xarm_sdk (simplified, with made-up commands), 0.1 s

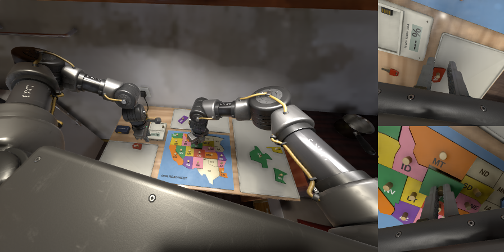R 452 64 54, 1 0 -100, 76 -65 1, 10. L 380 331 114, 0 0 -100, -97 -25 0, 24. Base. Camera 118 20 729, 53 15 -83, 27 -96 0
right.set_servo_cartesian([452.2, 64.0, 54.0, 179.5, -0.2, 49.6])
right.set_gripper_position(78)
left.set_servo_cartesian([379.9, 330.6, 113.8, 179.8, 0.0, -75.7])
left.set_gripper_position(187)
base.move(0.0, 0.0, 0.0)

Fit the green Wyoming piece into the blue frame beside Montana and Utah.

right.set_servo_cartesian([451.4, 63.9, 42.8, 179.5, -0.2, 49.6])
right.set_gripper_position(3)
left.set_servo_cartesian([380.0, 330.2, 113.8, 179.7, 0.0, -75.7])
base.move(-0.1, 0.0, 0.0)
